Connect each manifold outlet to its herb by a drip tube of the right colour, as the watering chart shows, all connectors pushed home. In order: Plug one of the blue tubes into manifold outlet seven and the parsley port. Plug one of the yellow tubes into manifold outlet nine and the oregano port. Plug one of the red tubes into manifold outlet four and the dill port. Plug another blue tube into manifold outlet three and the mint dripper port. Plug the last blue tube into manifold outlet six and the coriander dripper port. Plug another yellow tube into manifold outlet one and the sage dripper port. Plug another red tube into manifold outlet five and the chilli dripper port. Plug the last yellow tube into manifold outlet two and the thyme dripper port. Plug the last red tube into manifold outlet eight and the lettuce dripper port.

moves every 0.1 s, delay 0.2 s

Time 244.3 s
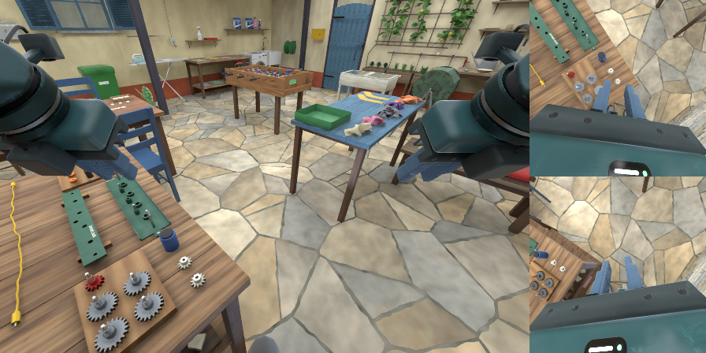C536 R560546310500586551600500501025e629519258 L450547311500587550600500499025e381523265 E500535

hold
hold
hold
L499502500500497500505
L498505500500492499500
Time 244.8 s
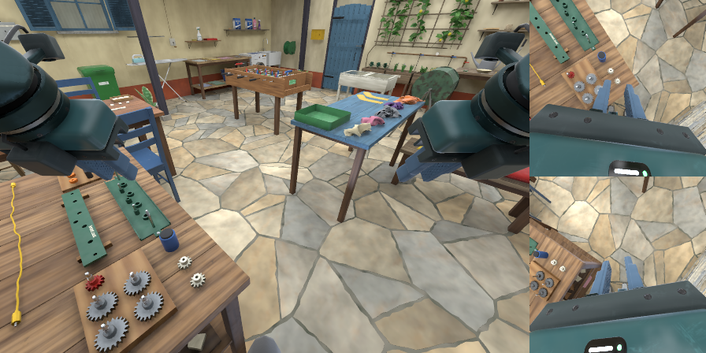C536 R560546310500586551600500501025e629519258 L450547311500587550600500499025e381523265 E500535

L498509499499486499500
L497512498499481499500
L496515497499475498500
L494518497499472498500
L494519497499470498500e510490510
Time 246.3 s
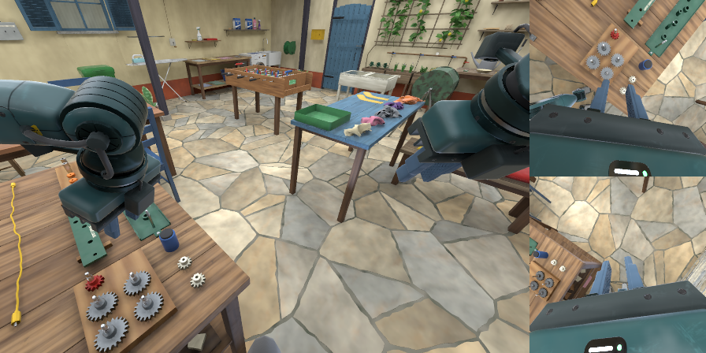C536 R560546310500586551600500501025e629519258 L444570306462591514526496597030e393512276 E500535

L497519495499470497500
L496519495499470497500
L493519495499470498500
L484520495498471499500
L473521496498472499500
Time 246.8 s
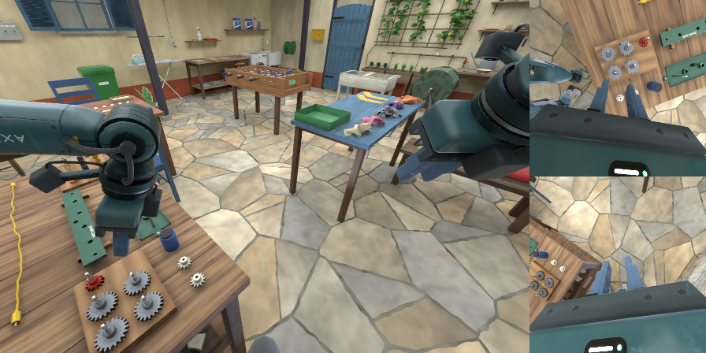C536 R560546310500586551600500501025e629519259 L442580304464593491472498596030e394515279 E500535

L461522496498473500500
L451523496498474501500
L445523496497474502500
L443523497497474502500
L442523497497475502500
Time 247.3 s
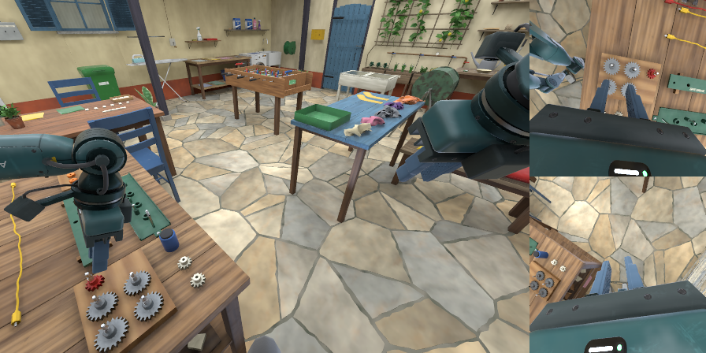C536 R560546310500586551600500501025e629519258 L424592302474592471429502570030e384525271 E500535

L442524497498475502500
L443523498498475502500
L443523499497475501500
L443523499497475501500
L443524498497475502500
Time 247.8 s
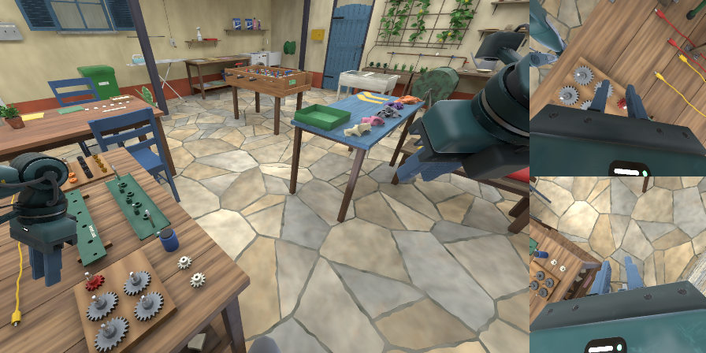C536 R560546310500586551600500501025e629519259 L394604301489590458405503530030e375536257 E500535

L444523498498475502500
L446523500498476502500
L453525501498479502500
L461528502498483502500
L474532502499488501500
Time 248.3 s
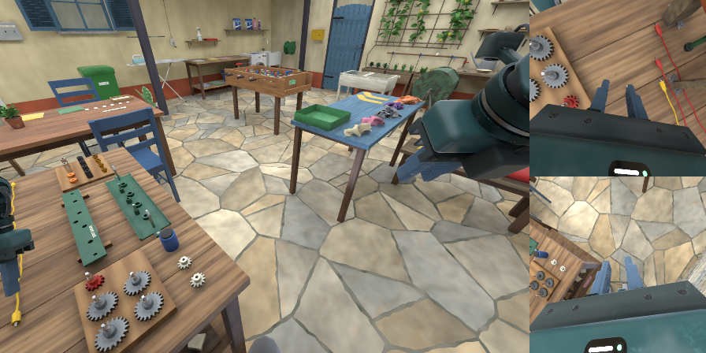C536 R560546310500586551600500501025e629519259 L365616300509587452401502485030e374541257 E500535

L485534502500493501500
L494533502
L498529501
L500521501
L501514501
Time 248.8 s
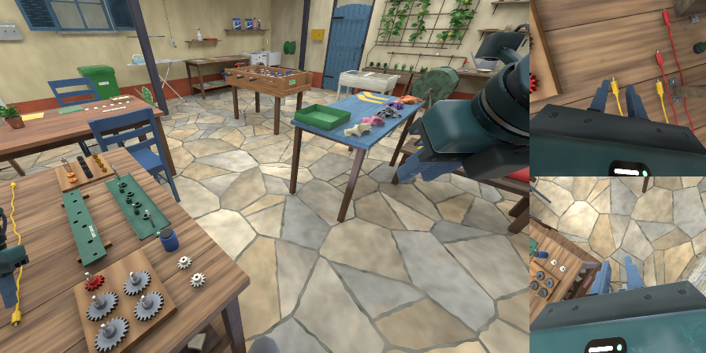C536 R560546310500586551600500501025e629519258 L354633300515586452405500469030e380551268 E500535

L501507501
hold
hold
hold
hold
hold
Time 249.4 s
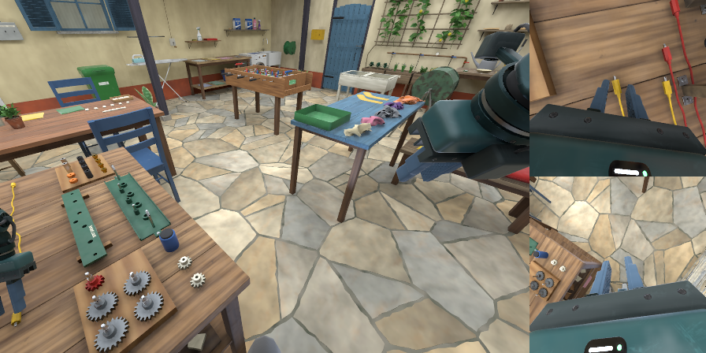C536 R560546310500586551600500501025e629519259 L355638300515587452405500470030e382555271 E500535

hold
L500506500500499500500
L499511499500498500500
L499513500
L500511500
L501509500
L500507500
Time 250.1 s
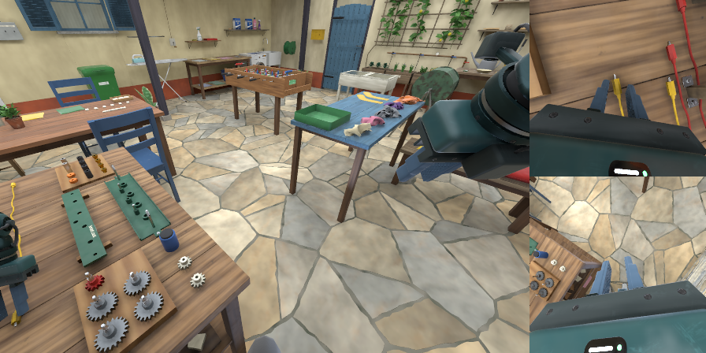C536 R560546310500586551600500501025e629519258 L354642300516587453405500468030e383558272 E500535

hold
hold
hold
L500500500500500499470
hold
hold
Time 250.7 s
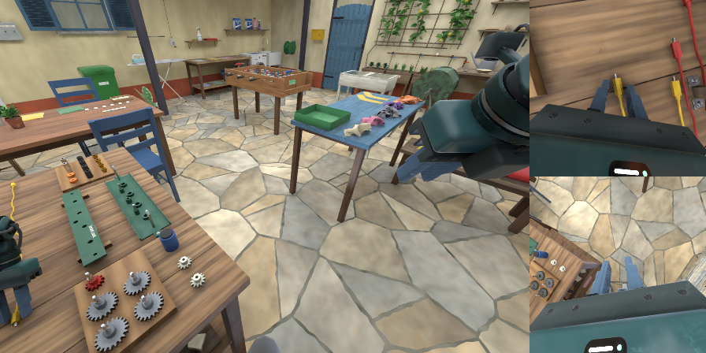C536 R560546310500586551600500501025e629519259 L354644300516587453405500468030e385561273 E500535

hold
hold
hold
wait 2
L503497500
L506492501
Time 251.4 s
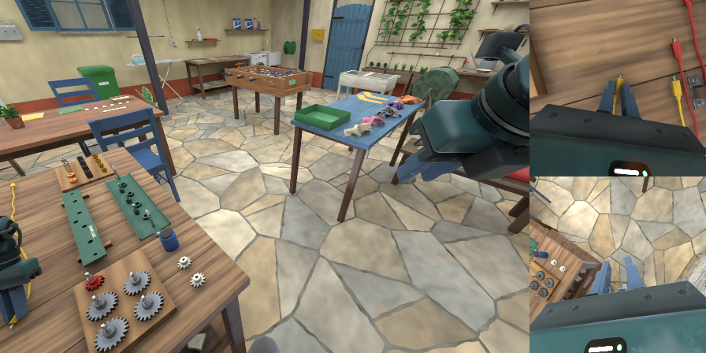C536 R560546310500586551600500501025e629519259 L354644300517587453405501468013e385561274 E500535

L512484502
L516478503
L523472504500503500500
L527468504500507500500
L531465504500514500500
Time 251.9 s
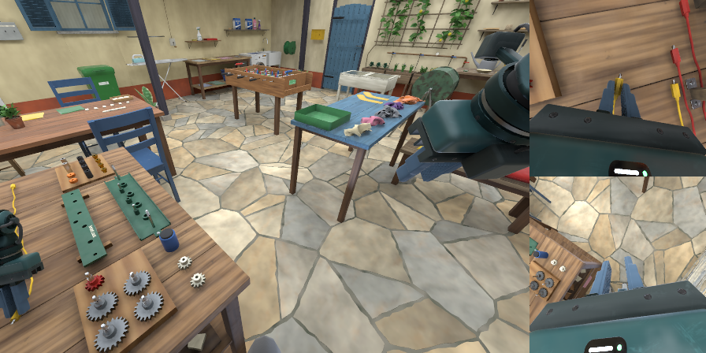C536 R560546310500586551600500501025e629519258 L359638301516587453405500468013e381554270 E500535

L535464504500522500500
L538463505500530499500
L540463506499535499500
L541463507499537500500
L541463508499537500500
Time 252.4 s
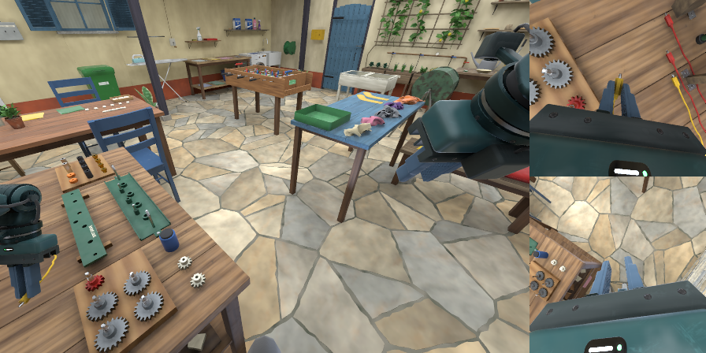C536 R560546310500586551600500501025e629519259 L375620303500587451400500499013e376543262 E500535

L542462508499537500500
L542462508499538500500
R499501500499501500500 L542462509499538500500e511482516
R497503501498502501515 L542461509499537501500e513478517
R494506502495504502500 L542459510499537502500e517474519
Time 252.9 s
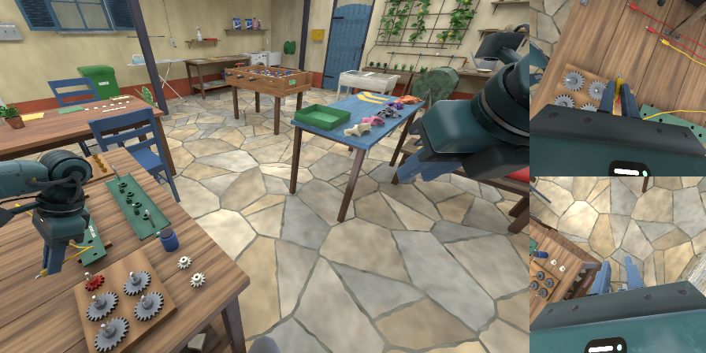C536 R560546310500586551600500501025e629519259 L397601307468587462422499562013e378535265 E500535

R492508503493505502500 L542457510499537503500e522466519
R490510504491507503500 L543455511500537504500e527458517
R488511504490508503500 L543455511500537505500e531454513
R487512504490508503500 L544454511500537506500e532453507
R487512503490508504500 L544454511501537506500e533453500
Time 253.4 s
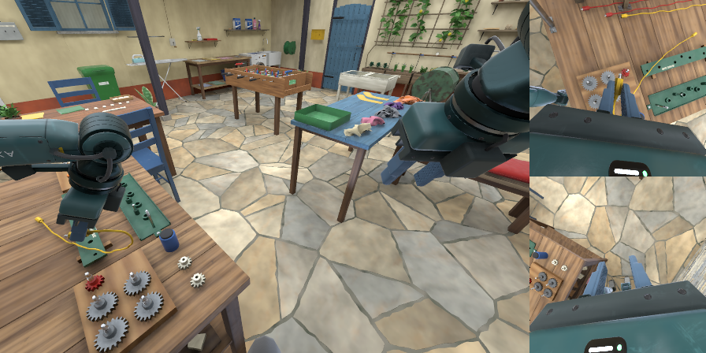C536 R557550311501591542600503493040e626517263 L419579312446584491479497598013e388519274 E500535

R487512504490509504500 L545453511501537506500e531457495
R487512504489509504500 L545453511501536506500e526466494
R486512504489509503500 L543452511502536506500e519475492
R486512504489509504500 L540449511504536506500e511481488
R485513504489509504500 L534444510508535507500e503485483
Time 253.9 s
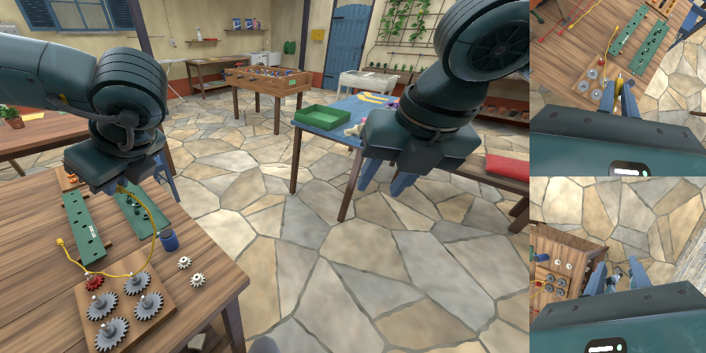C536 R550556313500597524597506476040e619515273 L442554317444577531545497589013e404497274 E500535

R486512504489509504500 L527444508511531506500e496489481
R491507502 L515463505508519504500e495495487
R496503501498502501500 L505486503e498499495
R500500500500500500500
L500501500500500500500
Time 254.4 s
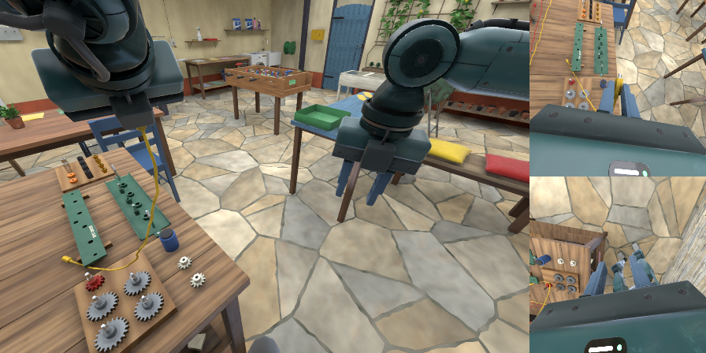C536 R543562315496600507592506461040e613516280 L458529321463565566585495552013e406490267 E500535

hold
R499500500
L500500500
L501498501501501500500
R495504502496503501500 L506477503506510501500
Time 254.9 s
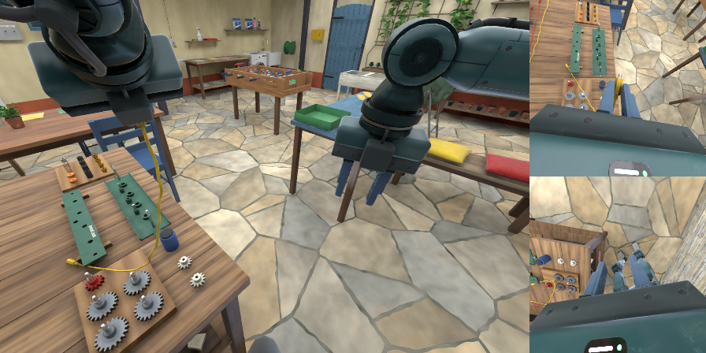C536 R543561315496600507592506461040e613516280 L458528321463565567586495551013e405490266 E500535

R488509503491507503500 L512450505513521503500
R484513504488510504500 L516433506517529504500e479503478
R484514505488510504500 L517430506519531505500e479506479
R484513505488510504500 L518433505519529505500
R483512504488510505500 L517437504518527505500
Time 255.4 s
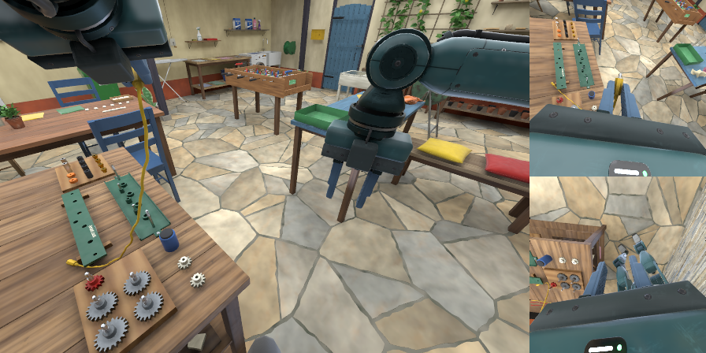C536 R539565316493600497588505453040e609517284 L462512323481552583596492527013e400491261 E500535

R482511504489510506500 L515443503516523504500
R482510504491509507500 L511452501514518502500
R482509503492509508500 L508462500511513500500
R482508503493509509500 L504468500510509499500e496504496
R482508503494508509500 L502473501509506498500e497502496
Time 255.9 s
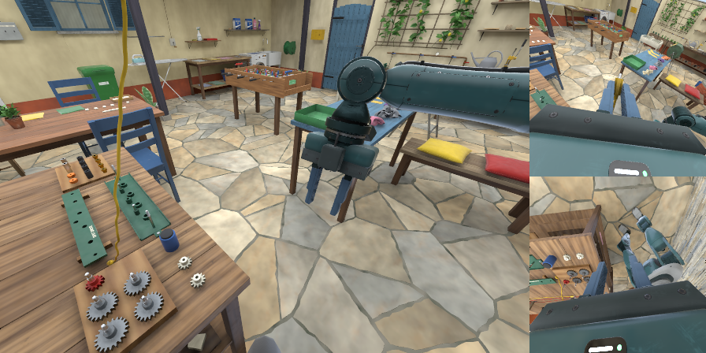C536 R530571319481596479578502438040e604522290 L470481324518525595598498482013e393496256 E500535

R482508503495508509500 L502474500508505498500
R481508503494508509500 L501475500507505497500
R482508503494509509500 L501475500508506497500
R481508503494509509500 L501473500508505497500
R481507503494509509500e500510502 L501470500508505498500
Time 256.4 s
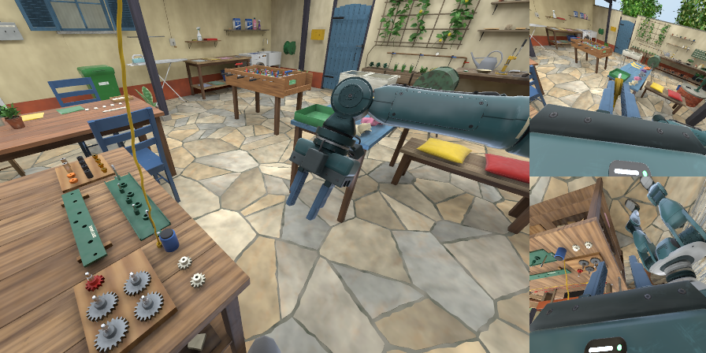C536 R520575320463588472567505426040e603529293 L471465324531509595595499469013e391497256 E500535

R479508504493509510500e498511503 L502463499508504498500
R478509504493510511500 L501456500509503497500
R477509505493511511500 L501446500509501496500e514485501
R476509505492511512500 L500438500510500496500e519480501
R475509505492511513500 L500433499510500496500e524479502
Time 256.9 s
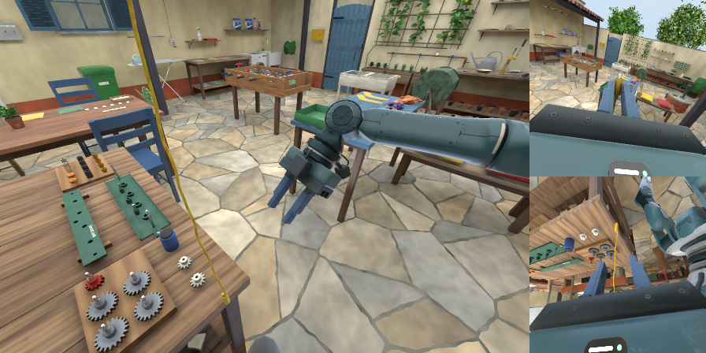C536 R510579322443577470553506415040e602535295 L472447324539494592592500461013e393495257 E500535

R475510505492512513500 L500432499510500496500e528479504
R477509506492511511500 L500437499510500496500e528480503
R480507505493510510500 L500446499509500496500
R485505504495507508500 L499460500507500497500
R491504502497505505500 L499473500504500498500
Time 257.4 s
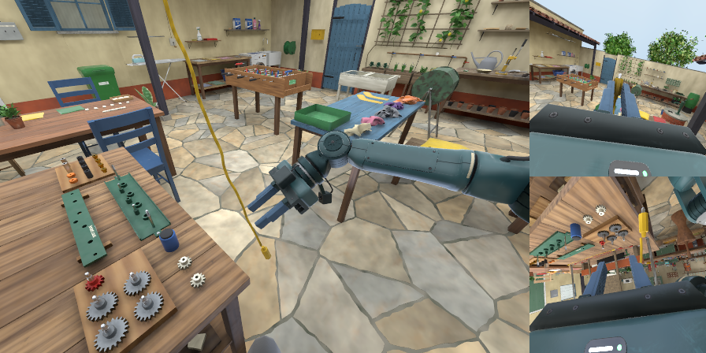C536 R497584325423558474534503406040e601546296 L472414324538476589592500461013e406485258 E500535

R495502501 L500485500502499499500
R498500500500501501500
hold
L499501500
hold
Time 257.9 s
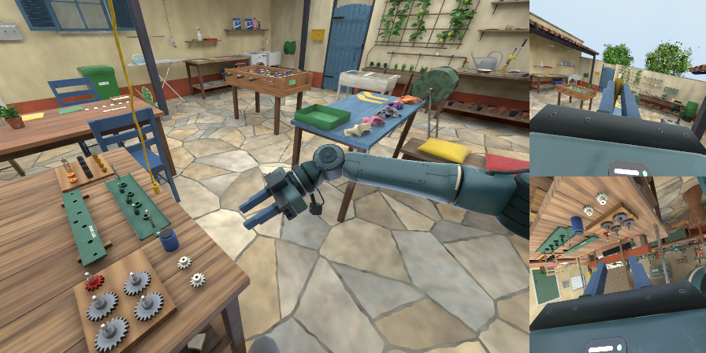C536 R492586326416550477526500404040e600551296 L472401324537469588592500461013e413481259 E500535

hold
hold
hold
hold
hold
